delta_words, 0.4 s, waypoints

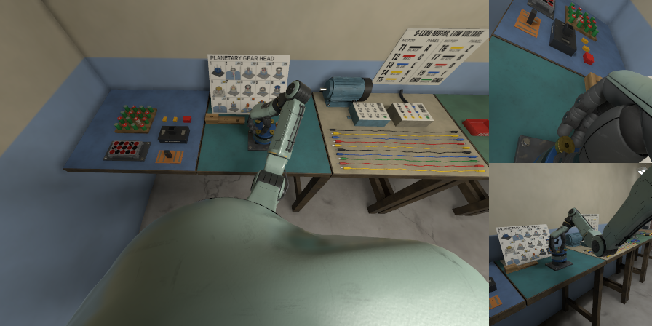R 66 648 561, 0 100 1, -92 0 39, 17, tips 19 37 149, 31 74 150, 8 73 150, -13 48 80. Base. Camera 1652, 0 86 51, 100 0 0

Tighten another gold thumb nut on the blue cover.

R left 1 down 1 cw 7 close 6t500498500i500492500m500491500r500500500 B500500500
